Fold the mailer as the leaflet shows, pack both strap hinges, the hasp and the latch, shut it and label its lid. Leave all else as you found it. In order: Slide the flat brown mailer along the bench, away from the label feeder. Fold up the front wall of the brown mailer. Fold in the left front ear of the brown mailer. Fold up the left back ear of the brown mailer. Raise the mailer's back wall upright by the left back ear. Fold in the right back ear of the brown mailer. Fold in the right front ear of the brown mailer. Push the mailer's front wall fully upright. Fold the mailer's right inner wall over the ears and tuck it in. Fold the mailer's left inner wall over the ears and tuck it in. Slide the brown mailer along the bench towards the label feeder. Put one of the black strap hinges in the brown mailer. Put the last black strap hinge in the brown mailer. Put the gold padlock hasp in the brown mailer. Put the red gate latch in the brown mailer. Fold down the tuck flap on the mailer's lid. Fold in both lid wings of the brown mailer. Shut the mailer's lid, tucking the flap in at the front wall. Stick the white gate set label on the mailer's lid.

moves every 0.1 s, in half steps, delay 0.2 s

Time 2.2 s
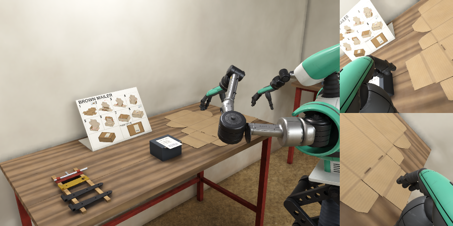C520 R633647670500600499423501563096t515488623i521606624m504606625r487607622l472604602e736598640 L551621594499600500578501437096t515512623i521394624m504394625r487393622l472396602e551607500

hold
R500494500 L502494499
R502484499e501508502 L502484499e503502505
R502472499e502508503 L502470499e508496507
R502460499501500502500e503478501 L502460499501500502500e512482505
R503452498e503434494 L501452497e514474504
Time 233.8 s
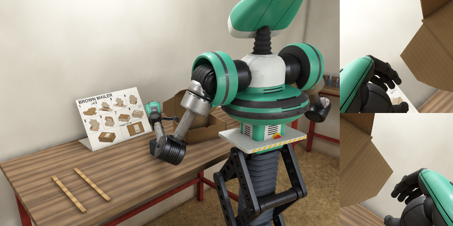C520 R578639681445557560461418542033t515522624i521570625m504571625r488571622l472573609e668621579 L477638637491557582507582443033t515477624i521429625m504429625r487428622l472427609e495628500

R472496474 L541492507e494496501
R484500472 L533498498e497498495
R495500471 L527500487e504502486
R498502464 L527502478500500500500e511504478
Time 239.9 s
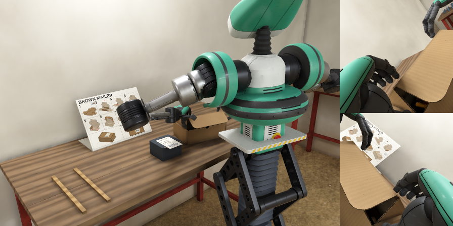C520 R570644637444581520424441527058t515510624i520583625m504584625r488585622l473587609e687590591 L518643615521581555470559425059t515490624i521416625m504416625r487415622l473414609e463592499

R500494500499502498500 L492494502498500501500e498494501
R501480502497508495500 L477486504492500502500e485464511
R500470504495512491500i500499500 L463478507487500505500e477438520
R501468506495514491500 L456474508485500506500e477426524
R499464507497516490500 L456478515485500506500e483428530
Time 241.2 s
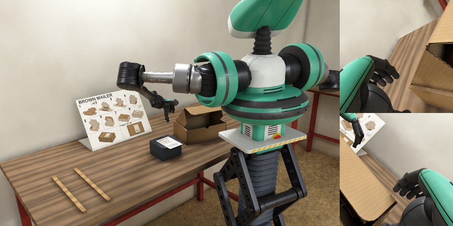C520 R567626637470593522428463558059t515510624i521584626m504584625r488585622l473587609e683592595 L494643634513593533467536412059t515490624i521416625m504416625r487415622l473414609e461563529

R465480483484526484500 L534566520
R461490483481526483500 L540564503
R455498484480526484500 L530546497
R449504487481524486500 L514520497
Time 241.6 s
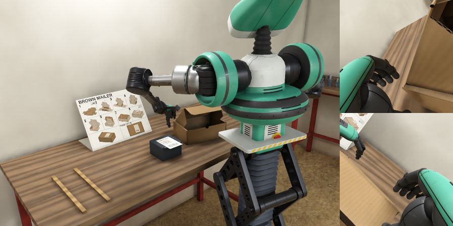C520 R561620633485598515437479575059t515510624i521584625m504584625r488585622l473587609e666601603 L497656645512594531467534412059t515490624i521416625m504416625r487415622l473414609e466573541

R449508487481524486500
R451510486482526487500
R465506490488518491500
hold
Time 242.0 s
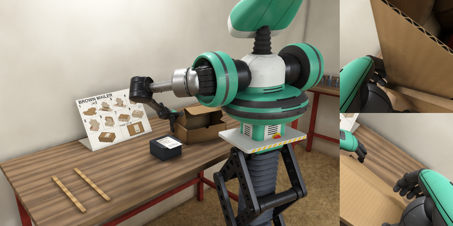C520 R551621630498600501451498587059t515510624i521584625m504584625r488585622l473587609e643606610 L501662645512594532468534412059t515490624i521416625m504416625r487415622l473414609e468580540

hold
R503498501500500500500
hold
R499500498
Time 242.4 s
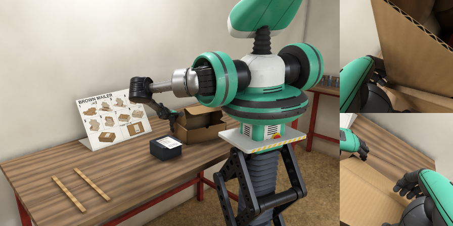C520 R547622628502600496458505591059t515510624i521584625m504584625r488585622l473587609e634607610 L501662645512594532468534412059t515490624i521416625m504416625r487415622l473414609e468581540

R498520497501500502500
R496548493504498503500
R498554492509498504500
R501542493516500507500
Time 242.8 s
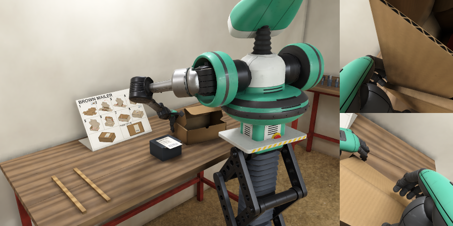C520 R546623628502600496458505591059t515510624i521584625m504584625r488585622l473587609e635607610 L501662645512594532468534412059t515490624i521416625m504416625r487415622l473414609e468581540

R503532496522500511500
R501526497528500514500e534508488
R499522503531500515500
R498520508531500515500
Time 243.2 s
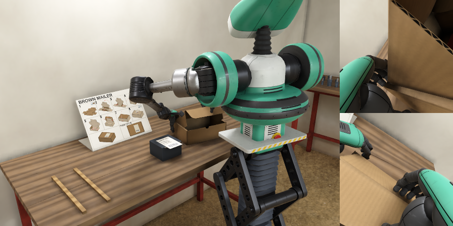C520 R546633627497600507458493590060t515509624i521584625m504584625r488585622l473587609e640611606 L501662644512594532468534412059t515490624i521416625m504416625r487415622l473414609e468581540

R494522517519500510500
R490526526503500501500
R488530527494500497500
R490534519494500497500t500503500
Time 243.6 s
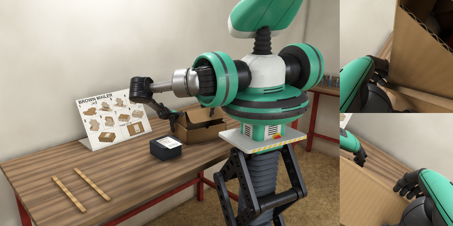C520 R545637629487596526459471587061t515508624i521584625m504584625r488585622l473587609e646613604 L501662644512594532468534412059t515490624i521416625m504416625r487415622l473414609e468581540

R499538503t500504500
R507538487t500503500
R514536476t500507500i500497500m500498500r500494500l500494500
R516532471503500501500t500509500i500495500m500496500
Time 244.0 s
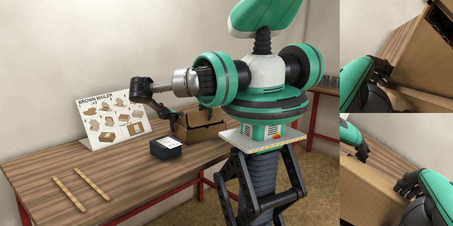C520 R543644633489597522459475588064t515506624i521585625m504585625r488585622l473587609e644614603 L501662644512594532468534412059t515490624i521416625m504416625r487415622l473414609e468581540

R515532466505500502500e520506487
R515530466505500502500t500498500i500499500m500497500r500504500l500504500
R513534470504500503500m500498500l500506500
R511538475504500503500i500502500l500504500
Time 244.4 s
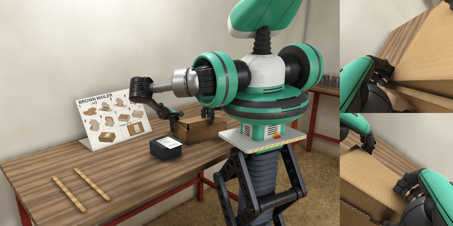C520 R546650627488596525459472587055t515514624i521583625m504585625r488579622l473581609e648616600 L501662645512594532468534412059t515490624i521416625m504416625r487415622l473414609e468581540

R507528484t500498500m500497500
Rr500501500
R501506497m500496500
hold
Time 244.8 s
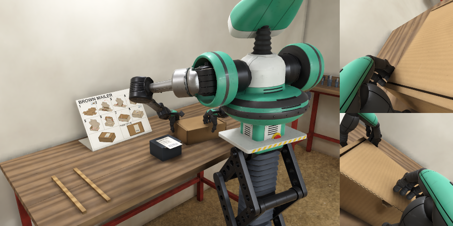C520 R548657623487595529460468586060t515510624i521584625m504586625r488584622l473587609e650618597 L501662644512594532468534412059t515490624i521416625m504416625r487415622l473414609e468581540

R501504497m500495500 L498498501t500499500i500502500m500501500r500501500
R500478500497498499500 L483476494503496498500t500493500i500507500m500507500r500507500l500506500
R497444504496494497500 L461446483508492498500t500488500i500513500m500512500r500512500l500511500
R489438517496486493500m500499500 L455436468511486499500t500488500i500512500m500512500r500512500l500511500
R481464531494476490500m500502500 L465444453512482498500t500490500i500511500m500511500r500511500l500510500
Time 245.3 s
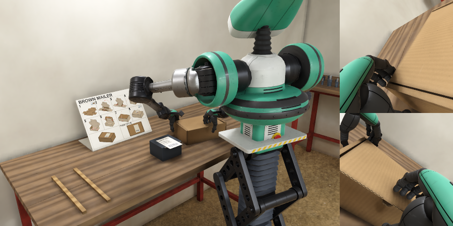C520 R548655623487595528459469586059t515510624i521584625m504583625r488585622l473587609e651617597 L500660644512594533469535412055t515489624i521418625m504418625r487417622l473415610e467580539

R478486539493468488500e502464536 L479464438511478499500t500496500i500504500m500505500r500506500l500504500
R480492543494466490500m500502500e502462536 L492480429510472501500t500497500i500504500m500504500r500504500l500504500e496554390
R484492545494466490500 L497490421511468503500t500499500i500499500m500501500l500503500e505548394
R487490546491466489500 L500490418514466504500t500492498i500504499m500503499
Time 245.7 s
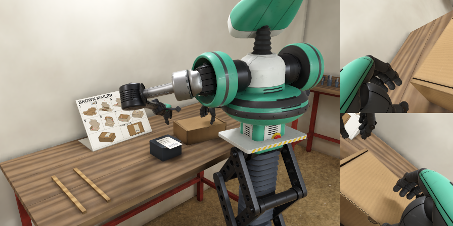C520 R545647628489597523444475579059t515510624i521584625m504583625r488585622l473587609e650612603 L493649635509590542481543412029t515476624i521432625m504432625r487432622l472428610e461584519

R488488548493466488500 L500492413514466504500t500498500i500501500m500501500
R489488550493466488500 L501494412513468502500t500493499i500503500m500502500
R490488551493466488500 L501494412512468500500t501486497i499507499m500504499
R493486554493466488500 L501496412511468503500t500502500i500499500m500499500
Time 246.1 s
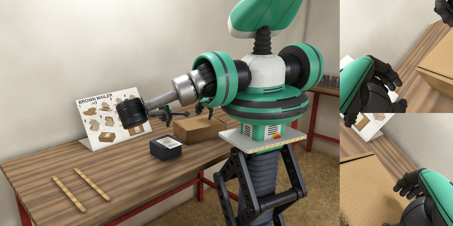C520 R542645638493599515423485563059t515510624i521584625m504584625r488585622l473587609e649604610 L492647617495587550501550413021t515471624i521435625m504434625r487433622l472431610e462591498

R494486556493466488500 L501496412511466503500
R495486558491464489500 L500496410512466500500t499509502
R496484559491464489500 L499498409512466500500
R497482564493466488500 L499498409511468503500
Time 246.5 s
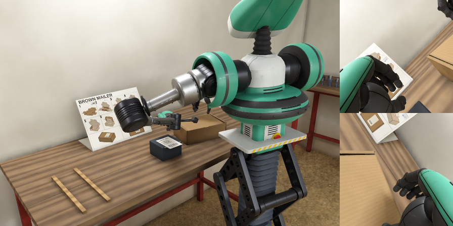C520 R540643649500600509409496541059t515510624i521584625m504584625r488585622l473587609e645596616 L492645599481582554520557421019t515469623i521435625m504434625r487433622l472431610e463587486

R495482565493466488500 L497498408511466503500
R496482566494464490500 L495498409510466501500
R498486549496474493500 L499500432507474501500
R499494523500488496500 L500502468
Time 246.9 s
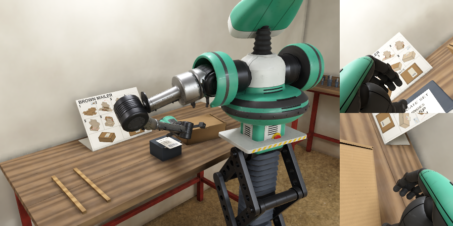C520 R539639663507600504402507516059t515510624i521584625m504584625r488585622l473587609e634590620 L491644579467576555537565433024t515473624i521434625m504433625r487433622l472431610e464583480

hold
R503500501 L502502499500500500500
L502502499
hold
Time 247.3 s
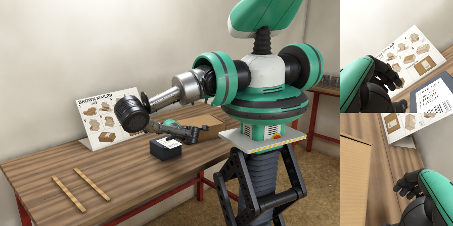C520 R539638669511599503401510504059t515510624i521584625m504584625r488585622l473587609e626587621 L490644570460574554544567440024t515473624i521434625m504433625r487433622l472431610e465583479

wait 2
L500500500
R502502499
L500500500
R500500500
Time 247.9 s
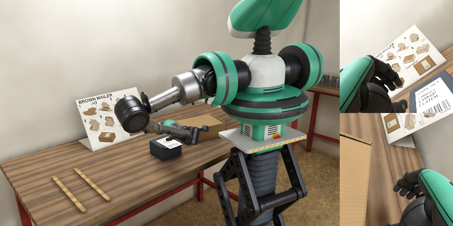C520 R539638669511599504401510504059t515510624i521584625m504584625r488585622l473587609e626587621 L490644570460574554544567440024t515473624i521434625m504433625r487433622l472431610e465584479

hold
hold
L500500500 B499499500
B493495500
B483488500
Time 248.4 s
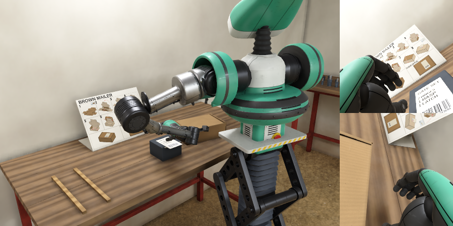C520 R539638669511599504401510504059t515510624i521584625m504584625r488585622l473587609e626587621 L490644570460574554544567440024t515473624i521434625m504433625r487433622l472431610e465584479

B474481500
B467476500
B465475500
B467476500
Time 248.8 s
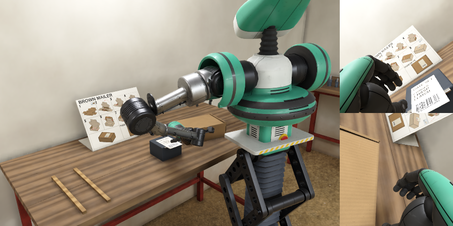C520 R547638665511599503401511504059t515510624i521584625m504584625r488585622l473587609e633587617 L498645566461575554544567440024t515473624i521434625m504433625r487433622l472431610e472584475

B474481500
B484488500
hold
hold
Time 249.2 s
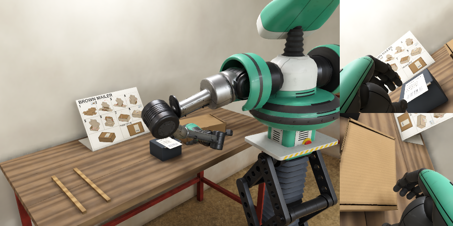C520 R563637656510599504401510504059t515510624i521584625m504584625r488585622l473587609e648587608 L514644556460574554544567440024t515473624i521434625m504433625r487433622l472431610e487584466

hold
hold
hold
hold
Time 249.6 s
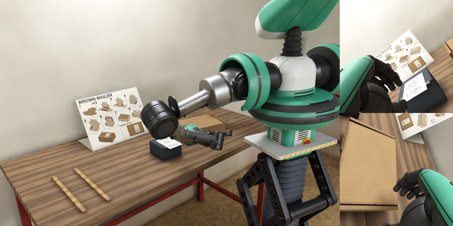C520 R561638657511599504401511504059t515510624i521584625m504584625r488585622l473587609e649587608 L512645557461575554544567440024t515473624i521434625m504433625r487433622l472431610e488584465

hold
hold
hold
hold
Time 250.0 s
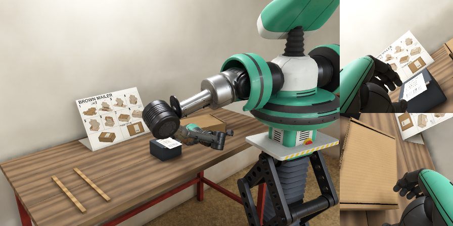C520 R563638656510599504401510504059t515510624i521584625m504584625r488585622l473587609e649587607 L514644557460574554544567440024t515473624i521434625m504433625r487433622l472431610e488584465

L497516502512498509500
L491532505525498520500
L490540506532498524500
L489538509531498522500
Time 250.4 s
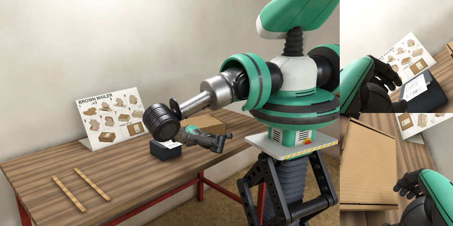C520 R562638656511599504401510504059t515510624i521584625m504584625r488585622l473587609e649587607 L513647558457569558541572445024t515473624i521434625m504433625r487433622l472431610e489586465

L487538514527498519500
L483534519523498517500
L478526526517500514500
L473520533510500510500
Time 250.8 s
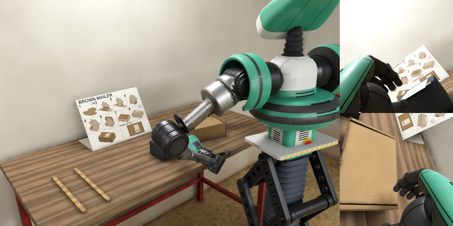C520 R562638656511599504401510504059t515510624i521584625m504584625r488585622l473587609e649587607 L510654561447547570529588463024t515473624i521434625m504433625r487433622l472431610e495601467

L470516540506500506500
L470512540504500503500
L480506525
hold
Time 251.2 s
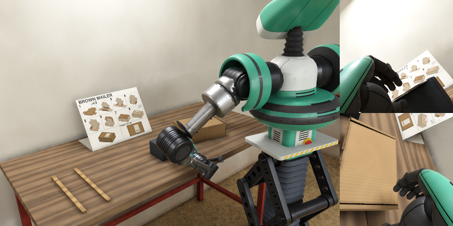C520 R562638656511599504401510504059t515510624i521584625m504584625r488585622l473587609e649587607 L504658569444538574523593470024t515473624i521434625m504433625r487433622l472431610e499608471

hold
hold
hold
hold
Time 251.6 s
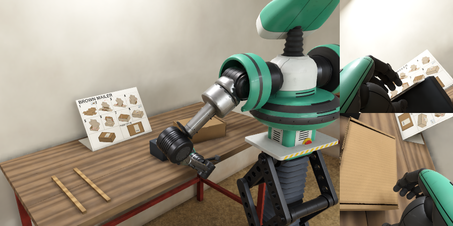C520 R562638656511599504401510504059t515510624i521584625m504584625r488585622l473587609e649587607 L502658571444538574523593470024t515473624i521434625m504433625r487433622l472431610e499609473

Lt500494500i500503500m500505500r500506500l500506500
hold
Li500503500m500505500r500506500l500506500
Lt500496500i500504500m500505500r500506500l500506500
Lt500496500m500505500r500506500l500506500
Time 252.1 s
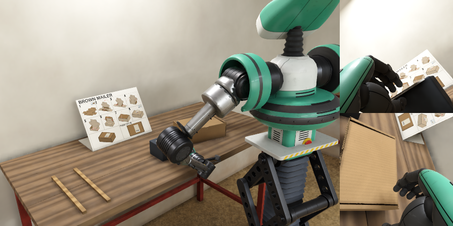C520 R562638656511599504401510504059t515510624i521584625m504584625r488585622l473587609e649587607 L502658571444538574523593470016t515468624i521436625m504438625r487438622l472437610e499609473

Lt500496500i500504500m500505500r500506499l500506500
Lt500496500i500504500m500505500r500506499l500506500
Lt500496500i500504500m500505500
Lt500496500i500504500m500505500
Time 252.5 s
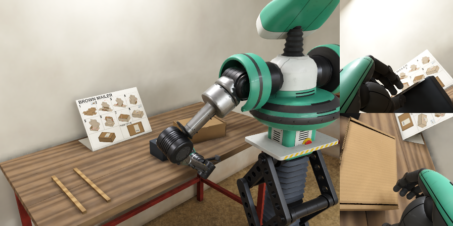C520 R562638656511599504401510504059t515510624i521584625m504584625r488585622l473587609e649587607 L502658571444538574523593470006t515463624i521440625m504444625r487446622l472444610e499609473

Lt500495500i500504500m500500499r501500500
Lt500500499i500504500m500500499
Lt500500499i500504500
Lt500495499i500501500m500502500l501502500
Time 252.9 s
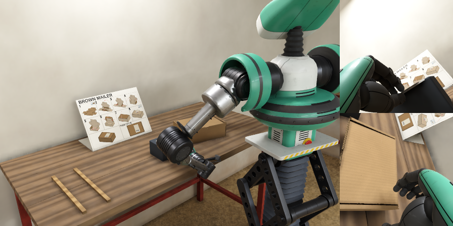C520 R562638656511599504401510504059t515510624i521584625m504584625r488585622l473587609e649587607 L502658571444538574523593470000t515460625i521445625m504445626r488447622l472447610e499609473

Lt501489497i499502498m500503499
Lt501483495i499505497m500504498r500501499
L500486500i499507497m501505498r500502499
L504462495
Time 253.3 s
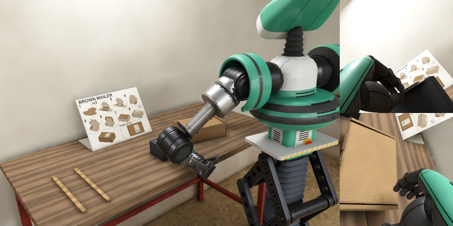C520 R562638656511599504401510504059t515510624i521584625m504584625r488585622l473587609e649587607 L502658571444538574523593470000t515459624i521445625m504445626r488447622l473449610e499609473

L509440491t501487495m501506497
L514420488t501489496i500508497
L520414503i500509497
L527420524
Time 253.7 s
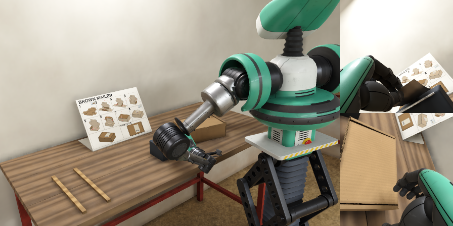C520 R562638656511599504401511504059t515510624i521584625m504584625r488585622l473587609e649587607 L503649569444538573523592469000t515456624i521445625m504446626r488449621l473449610e496605471

L537442550502504499500e497508523
L545472573500508500500
L551494588500510500500
L553500592499510498500
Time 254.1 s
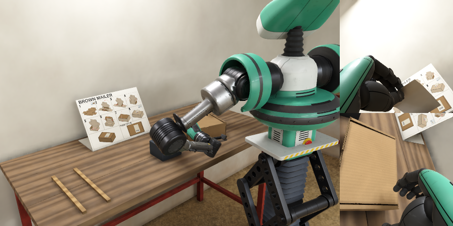C520 R562638656511599504401510504059t515510624i521584625m504584625r488585622l473587609e649587607 L510634576445538575523593469000t515456624i521445625m504446625r488449621l473449610e494601471

L554500593499510498500
L554500593499510498500
L554502593497510499500
L554502593497510499500
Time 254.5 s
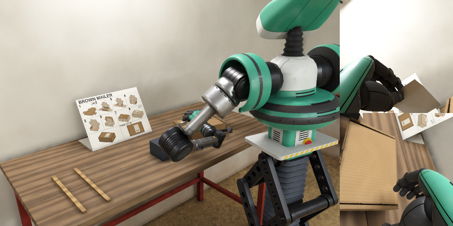C520 R562638656511599504401511504059t515510624i521584625m504584625r488585622l473587609e649587607 L522634597451539578521592467000t515456624i521446625m504446625r488449621l473449610e500613482

L554502593499510498500e537528575
L553502592499512498500
L554502593497512499500
L554502593497510499500
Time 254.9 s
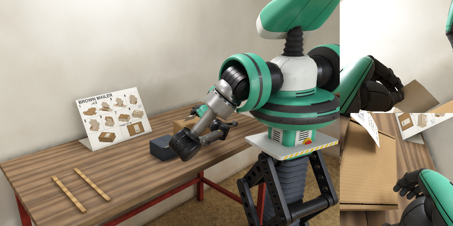C520 R562638656511599504401510504059t515510624i521584625m504584625r488585622l473587609e649587607 L534634617456539581519592465000t515456624i521446625m504446625r488449621l473449610e509622498

L544502571499508498500
L521502534
hold
hold
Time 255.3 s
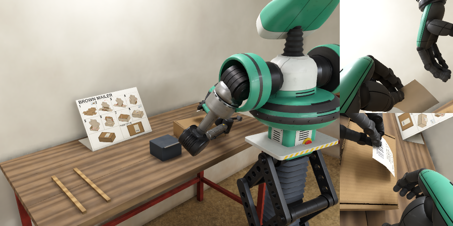C520 R562638656511599504401510504059t515510624i521584625m504584625r488585622l473587609e649587607 L544633634462540583516592463000t515456624i521446625m504446625r488449621l473449610e518625513

hold
hold
R478502489 L497518504
R455506477500502500500 L492538507497500499500
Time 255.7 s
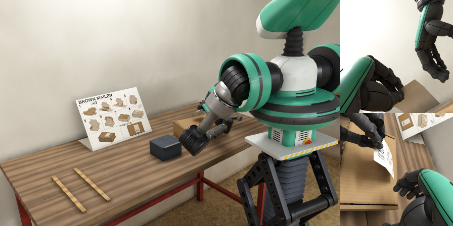C520 R562638656511599504401510504059t515510624i521584625m504584625r488585622l473587609e649587607 L544634634462540583517591463000t515456624i521446625m504446625r488449621l473449610e519625514

R442508470 L494544501494500497500
R444510469 L498540492487500493500
R452514472500502500500 L505536488481500490500e497502490
R464520477 L505530488478500489500
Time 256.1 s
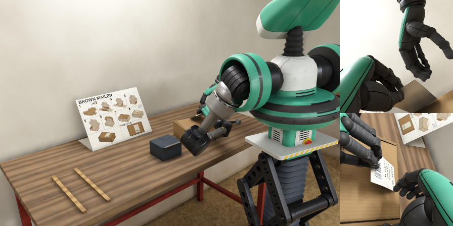C520 R553639651511599504401511505059t515510624i521584625m504584625r488585622l473587609e644588607 L543641635463544582518590460000t515456624i521446625m504446625r488449621l473449610e520625514

R478530480 L505518493484500493500
R489540484
R495546487
R499544489 Lt501490496i499509496
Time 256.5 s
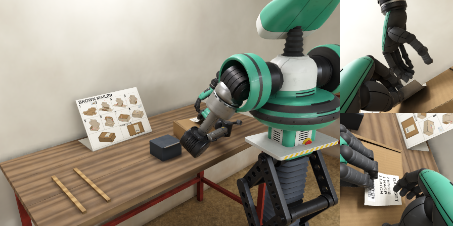C520 R546645646511599503401511506059t515510624i521584625m504584625r488585622l473587609e638589605 L544647632466556576523583449000t515456624i521446625m504446625r488449621l473449610e519626512

R501528493
hold
hold
hold
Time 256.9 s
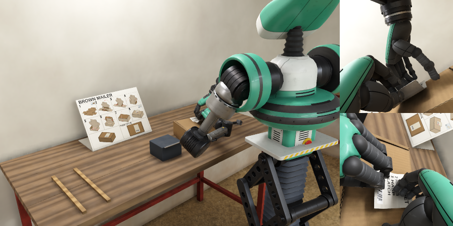C520 R546652645510599503401510506059t515510624i521584625m504584625r488585622l473587609e637593603 L544647632466556575524583449000t515457624i521446625m504446625r488449621l473449610e519626512

hold
hold
L500498500
hold
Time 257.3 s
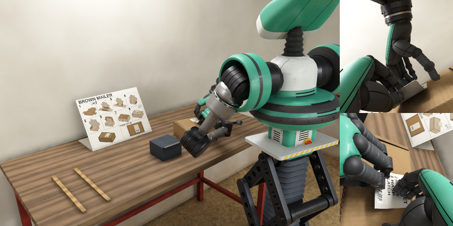C520 R546652645510599503401510506059t515510624i521584625m504584625r488585622l473587609e637593603 L544647632466556576523583449000t515457624i521446625m504446625r488449621l473449610e520626512

L500498500
hold
hold
R502506499i499501500
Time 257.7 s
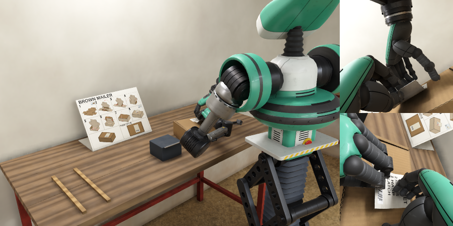C520 R546652645510599503401510506059t515510624i521584625m504584625r488585622l473587609e637593603 L544647632466556576523583449000t515457624i521446625m504446625r488449621l473449610e519626512

R502508499
R503510501
R503510501
Ri501501501
R502512499
hold
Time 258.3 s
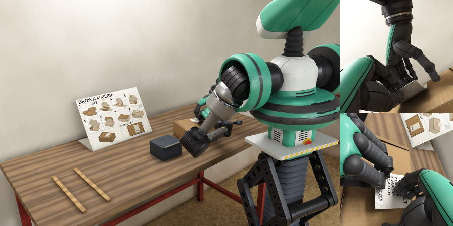C520 R545652645509600503401509506059t515510624i520584625m504584625r488585622l473587609e637593603 L544647632466556576523583449000t515457624i521446625m504446625r488449621l473449610e519626512

hold
Ri501503500
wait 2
Lt501495499i500504499m500503499
Ri501504500 Lt501500500i500501500m500501500
Lt500501500i500499500m500499500r500499500l500499500
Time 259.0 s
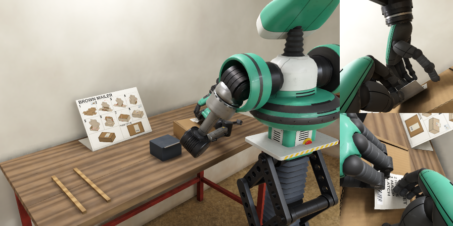C520 R545652645509600504401509506059t515510624i521583625m504584625r488585622l473587609e637594603 L544647632466556576523583449000t515457624i521446625m504446625r488449621l473449610e519626512

Lt500501500i500498500m500498500r500498500l500498500
Lt500501499i500497500m500496500r500497500l500497500
R503512498 Lt500501499i500496500m500496500r500496500l500496500
Lt500508499i500491500m500492500r500490501l500490500
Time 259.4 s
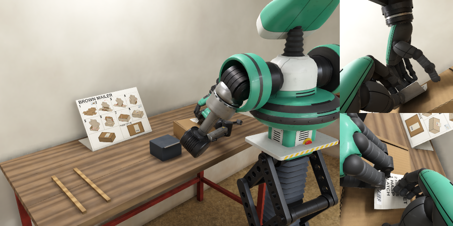C520 R545652645509600504401509506059t515510624i521584625m504584625r488585622l473587609e637594603 L544647632466556576523583449000t515461625i521446625m504446625r488448621l473448610e519626512

Ri501504501 Lt500509499i500493500m500494500l500490500
Lt500508499l500494499
Lr500497500l500495500
hold
